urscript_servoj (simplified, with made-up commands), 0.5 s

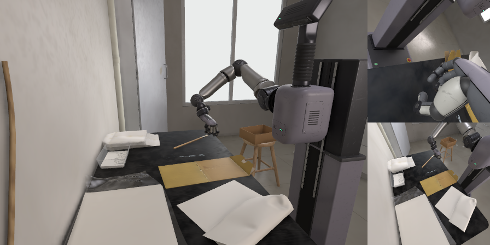R joints 169 61 -17 112 -32 -71 -124, 306 -297 45, 0 0 -100, -49 87 0, 12, tips 14 22 91, 15 57 91, 5 36 62, -8 34 55. Torso joints 636. Camera 635 764 439, -16 -95 -28, -98 17 -1
servoj([2.9575, 1.0559, -0.2968, 1.9604, -0.5527, -1.2361, -2.1572])
rq_move(217)
set_thumb([0.014, 0.022, 0.091])
set_index([0.015, 0.057, 0.091])
set_middle([0.005, 0.036, 0.062])
set_ring([-0.008, 0.034, 0.055])
set_torso([0.636])

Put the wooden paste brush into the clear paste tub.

servoj([2.8339, 1.0414, -0.2139, 1.8195, -0.5189, -1.3065, -2.2501])
set_index([0.014, 0.057, 0.091])
set_middle([0.005, 0.037, 0.062])
set_ring([-0.008, 0.034, 0.056])
